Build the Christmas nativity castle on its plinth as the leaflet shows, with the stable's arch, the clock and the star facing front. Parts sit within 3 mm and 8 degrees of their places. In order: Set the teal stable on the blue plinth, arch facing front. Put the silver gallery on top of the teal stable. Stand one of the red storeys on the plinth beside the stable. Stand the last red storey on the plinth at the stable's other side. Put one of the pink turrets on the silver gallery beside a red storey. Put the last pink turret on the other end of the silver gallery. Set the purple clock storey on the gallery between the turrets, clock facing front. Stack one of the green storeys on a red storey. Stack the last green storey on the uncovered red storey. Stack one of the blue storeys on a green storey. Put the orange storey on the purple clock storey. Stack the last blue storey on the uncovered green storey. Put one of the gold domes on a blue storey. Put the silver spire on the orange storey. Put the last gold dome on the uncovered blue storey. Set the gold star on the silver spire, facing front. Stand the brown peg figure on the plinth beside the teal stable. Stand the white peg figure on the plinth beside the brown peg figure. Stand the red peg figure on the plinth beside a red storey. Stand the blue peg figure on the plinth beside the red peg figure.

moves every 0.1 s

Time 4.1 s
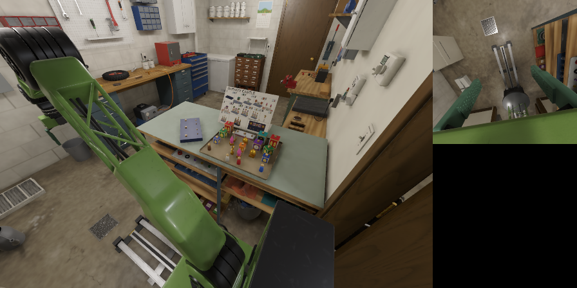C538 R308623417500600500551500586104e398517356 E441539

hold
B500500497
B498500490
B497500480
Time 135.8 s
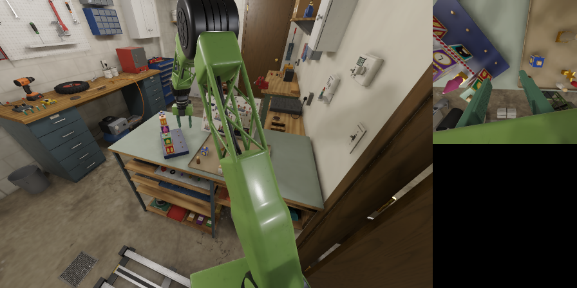C538 R455628455500600500600500494055e496501368 E486538

R541531484500513500500
R541531484500512499500
R540532485499512499500
R537533486499511500500
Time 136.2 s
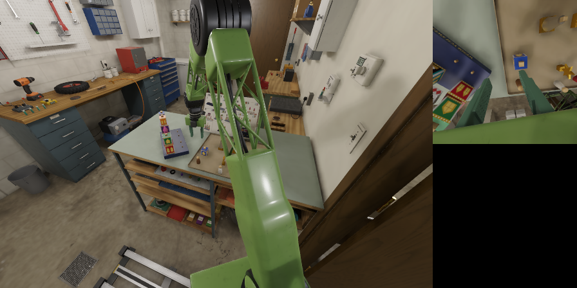C538 R473642448500600500597500475055e504500369 E486538

R531532487500510500500
R519527492
R507522497500502500500
R502513499
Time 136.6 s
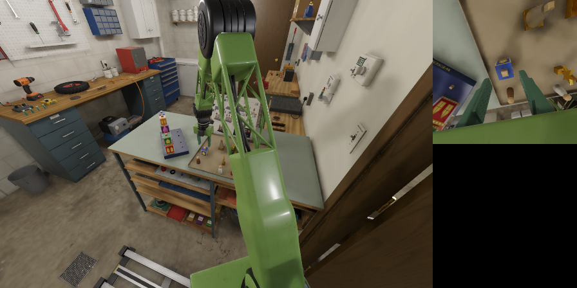C538 R482654444499600500594501466055e506503374 E486538

hold
hold
hold
hold
hold
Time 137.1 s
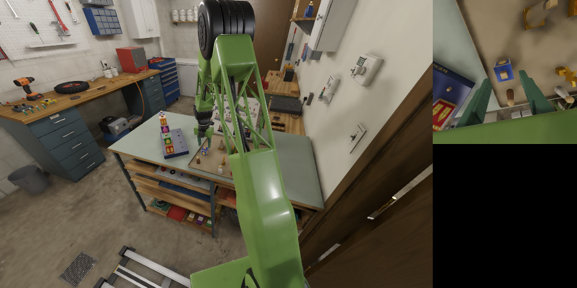C538 R482655444499600500594501466055e506503374 E486538

R500508501
R500517501
R499523501
R499522500
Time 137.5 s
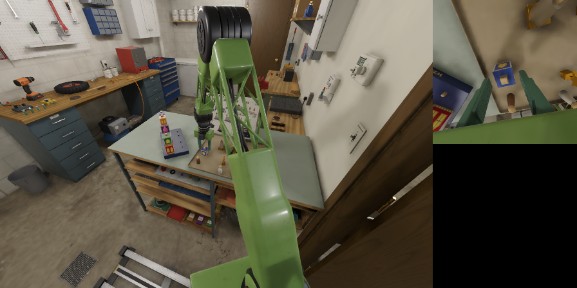C538 R482660444500600500594500466055e505506378 E486538

R500520500
R500517501
R500509500
hold
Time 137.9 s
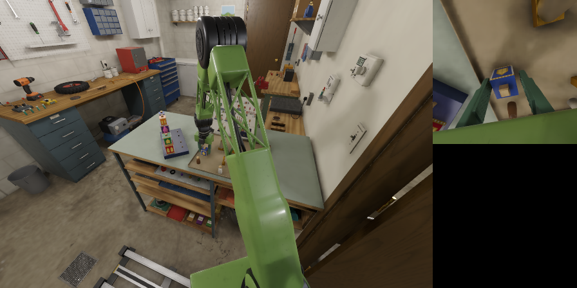C538 R482668445500600500594500466055e504510382 E486538

hold
R500500500500500499460
R500500500500500499460
R500500500500500500460
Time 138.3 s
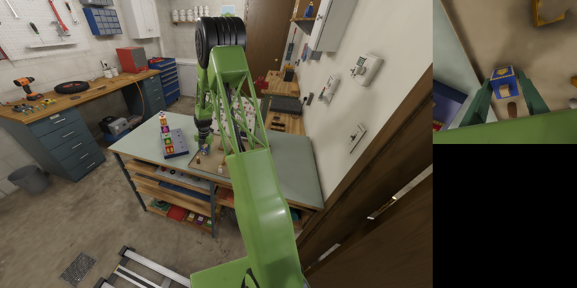C538 R482668445500600500594500466043e503510382 E486538

R500500500500500500460
R500500500500500500490
R500500500500500500490
R500499500500500500490
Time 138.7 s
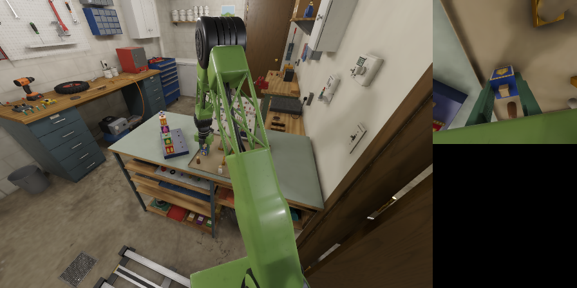C538 R482668445500600500594500466037e503510382 E486538

R500492500
R500483500
R500477500
R500477500
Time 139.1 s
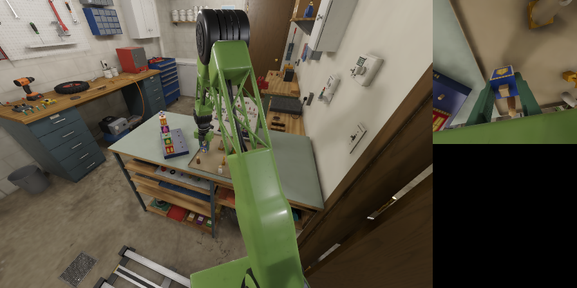C538 R482661445500600500594500466037e505507378 E486538

R500485500
R500495500
hold
hold
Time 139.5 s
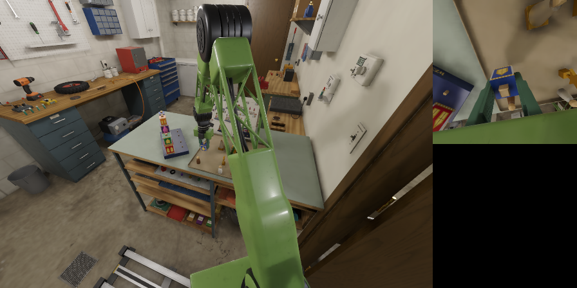C538 R482658445500600500594500466037e505505376 E486538

R499489500
R497478500500499500500
R490465499500496500500
R481461500500493500500
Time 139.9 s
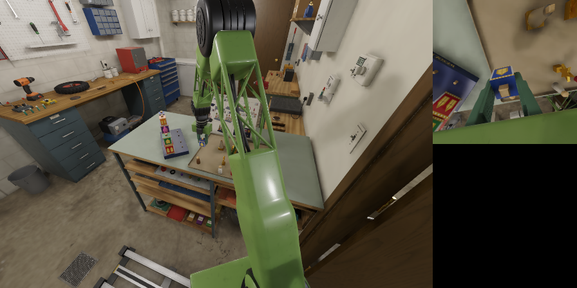C538 R480650445500600500595500468037e506501371 E486538

R469462500500489500500
R459469500500486500500
R454475500500484500500
R452478500500483500500
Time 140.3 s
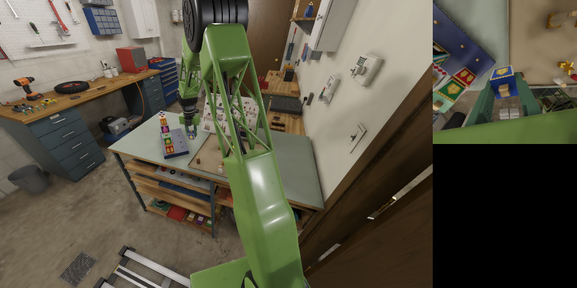C538 R461634444501600500600499491037e500497364 E486538

R451479500500482501500
R451480500500482501500
R452479500500483500500
R452480500500483500500
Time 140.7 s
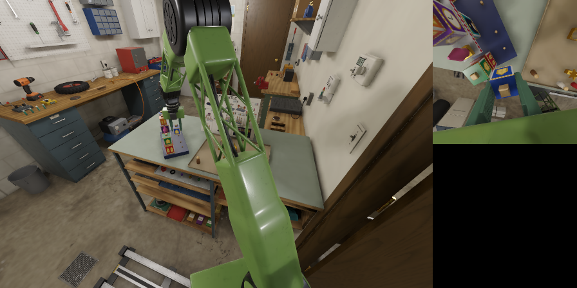C538 R440625444501600500598499518037e490499361 E486538

R453484500500483500500
R457489500500485501500
R473502500500490501500
R489513500
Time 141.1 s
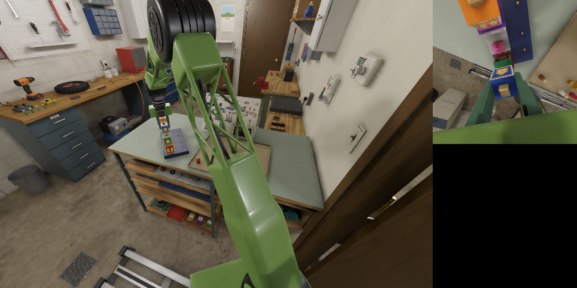C538 R425623444500600500593500536037e482502360 E486538

R498512500
R500504500500500500500
R501500500
hold
hold
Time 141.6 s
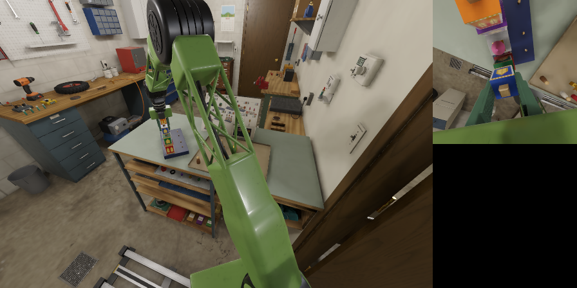C538 R425625444500600500593500536037e481503361 E486538

hold
R500503500
R501507500
R501509500
R500508500
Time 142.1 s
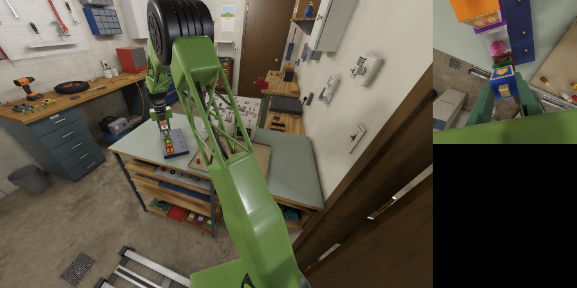C538 R426628444500600500593500536037e480504362 E486538

R500507500
R500507500
hold
R500501499
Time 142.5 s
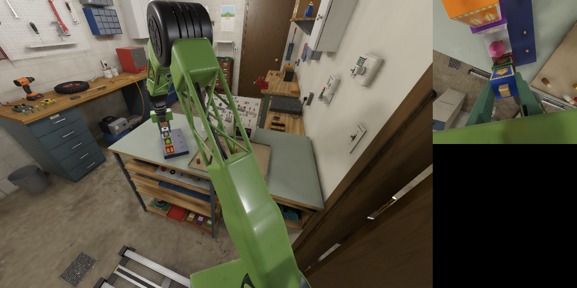C538 R425630444500600500593500536037e480505363 E486538

hold
R500500500
hold
hold
R500500500500500500513
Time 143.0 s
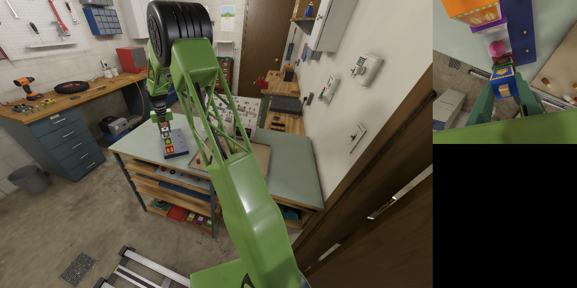C538 R425630444500600500593500536037e480505363 E486538

hold
hold
hold
R500498500
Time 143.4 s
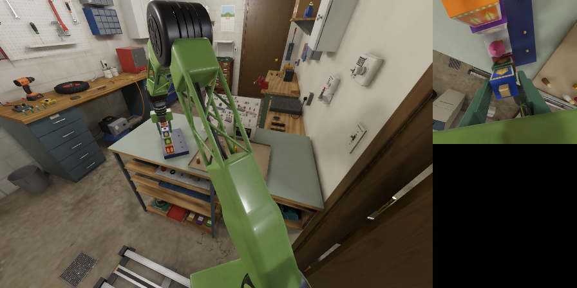C538 R425630444500600500593500536050e480505363 E486538

R500489500
R501476500
R507463500500501500500
R515459501500503500505
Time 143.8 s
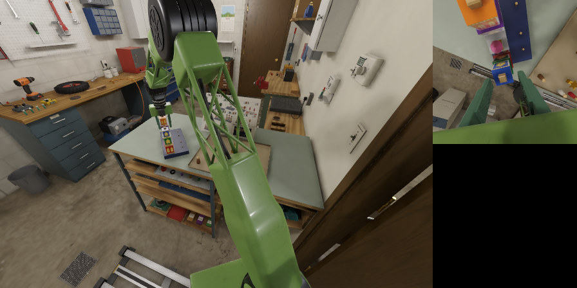C538 R427618444500600500594500535050e483501360 E486538

R531475502500506500500
R547497503500509500500
R554512504499510500500
R554516503499510500500
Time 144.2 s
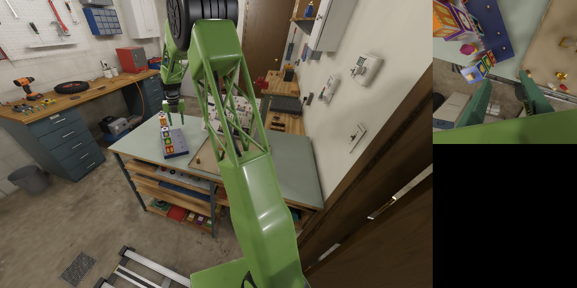C538 R447617446499600500598501522055e493496358 E486538

R553518503500511500500
R554518503500511499500
R554517503500510499500
R553518503500510500500
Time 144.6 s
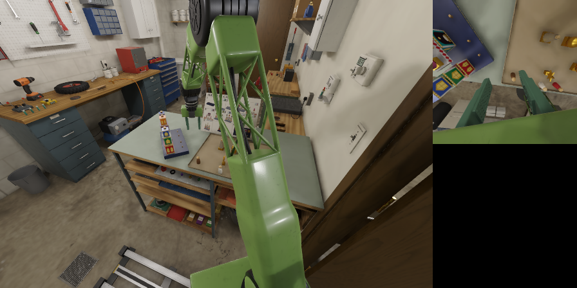C538 R470625447500600500600500506055e504494360 E486538

R553517503500510500500
R554517503500510499500
R553518503500510499500
R553518503500510500500
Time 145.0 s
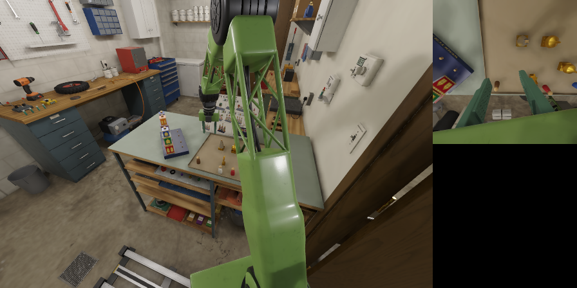C538 R491632448500600500600500493055e515494364 E486538

R553517503500510500500
R554517503500511499500
R554517503500511499500
R553518503500510500500
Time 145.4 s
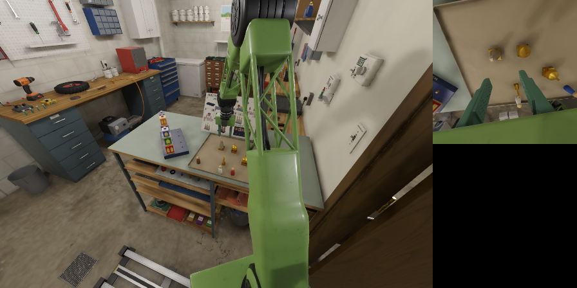C538 R517641450500600500597500475055e527495368 E486538

R548519503500509500500
R540520502500508499500
R523521502
R508520501
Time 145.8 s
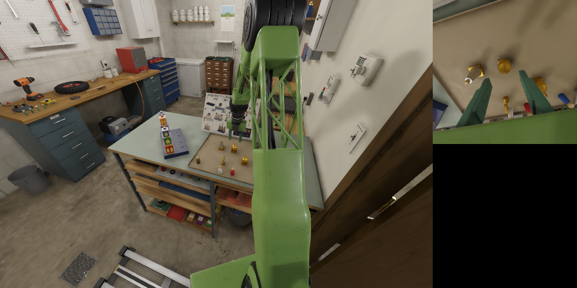C538 R531649451500600500594500467055e535499374 E486538

R500512500
hold
hold
R500500500
hold
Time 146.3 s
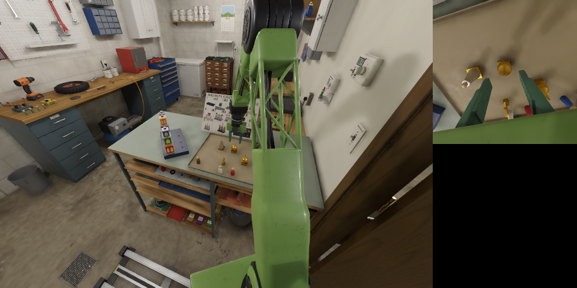C538 R531651451500600500594500467055e535500376 E486538

hold
hold
R500508500
R500516500
R500521500
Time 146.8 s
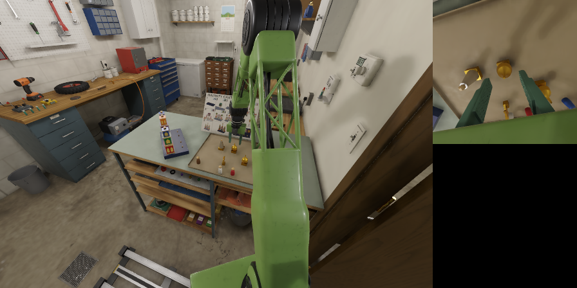C538 R531655451500600500594500467055e535502378 E486538

R499521500
R499521500500501500500
R500522501
R500519500
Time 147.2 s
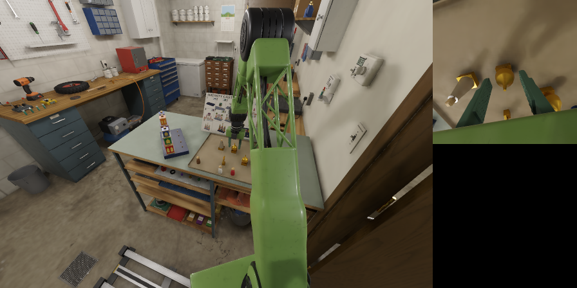C538 R531664451500600500594500466055e535507384 E486538

R500516500
R500508500
hold
hold
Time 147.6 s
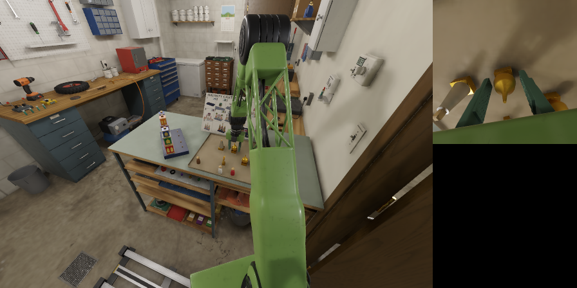C538 R531668451500600500594500466055e534509387 E486538

R500500500500500500460
R500500500500500500460
R500500500500500500460
R500500500500500500460
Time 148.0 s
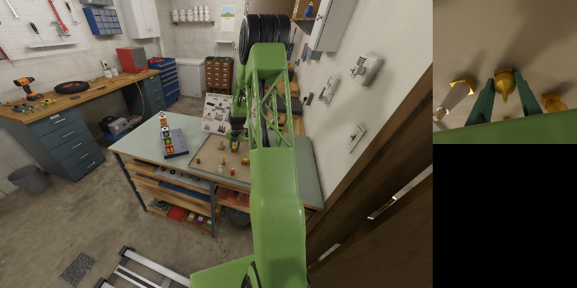C538 R531668451500600500594500466037e534509387 E486538

R500500500500500500462
hold
R500496500
R500488500
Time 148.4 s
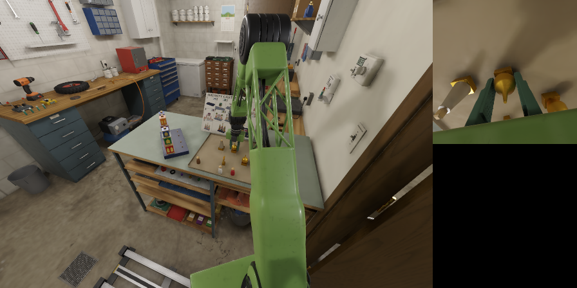C538 R531668451500600500594500466037e535509386 E486538

R500477499
R500467500
R500465500
R500469500
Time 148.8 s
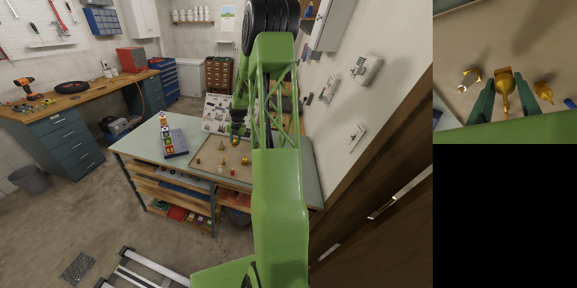C538 R531655451500600500594500466037e535502378 E486538

R500479500
R500490500
hold
hold
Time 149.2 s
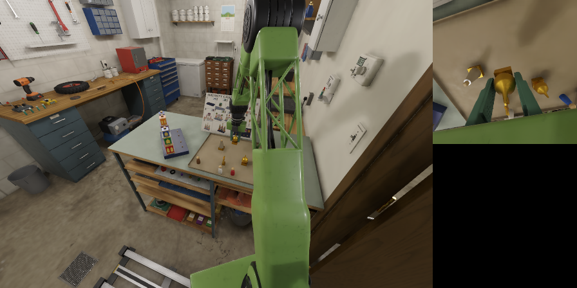C538 R531650451500600500594500466037e535499375 E486538

hold
R496491502
R491482504500498500500
R476479508500496500500
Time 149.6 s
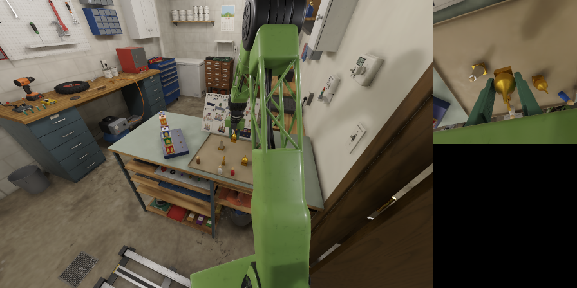C538 R528645452500600500595500468037e534498373 E486538

R462483514500494500500
R454485517500493500500
R453485517500492501500
R453485517500492501500
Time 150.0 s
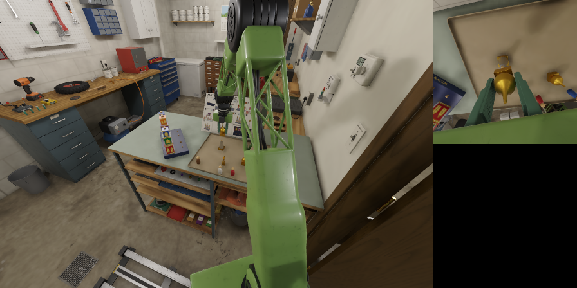C538 R508638459500600500598500478037e525499373 E486538

R452486518500492500500
R452487518501492500500
R452487518501492500500
R453486517500492501500
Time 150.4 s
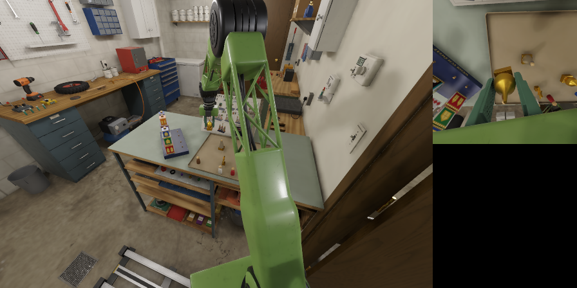C538 R487632467501600500600499490037e514502375 E486538

R452486517500492501500
R453486518500493500500
R452486518500493500500
R452486518500492500500
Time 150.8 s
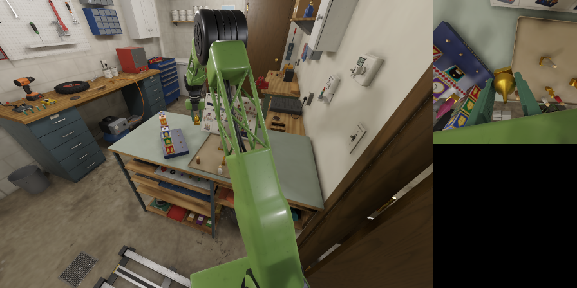C538 R467625474500600500600500502037e503507378 E486538

R453487517500492501500
R453486517500492501500
R452486518501492500500
R452486518501492500500
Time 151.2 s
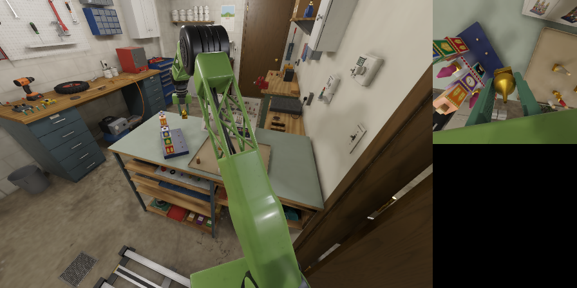C538 R446619482500600500599500514037e492515382 E486538

R452487517500492500500
R453486518500492501500
R452487518500492501500
R453486517500493500500
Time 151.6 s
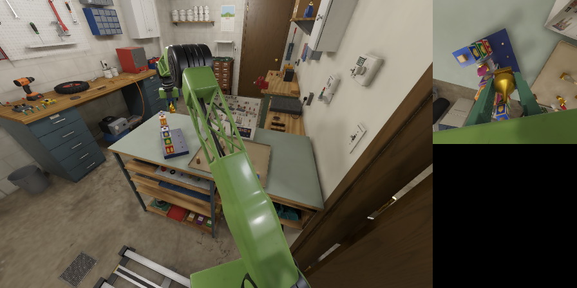C538 R425613489500600500597500526037e480526388 E486538

R452487517500493500500
R454491518501492500500
R459496516501493500500
R474506510500496501500
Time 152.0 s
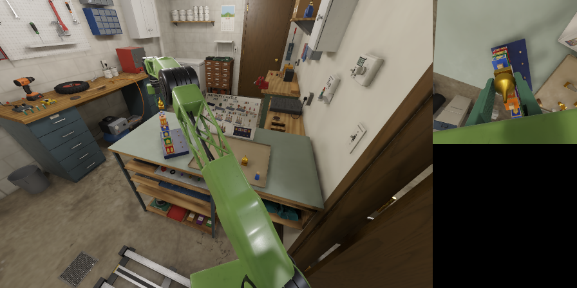C538 R407610496500600500594500535037e467544396 E486538

R490515504
R499511501
hold
hold
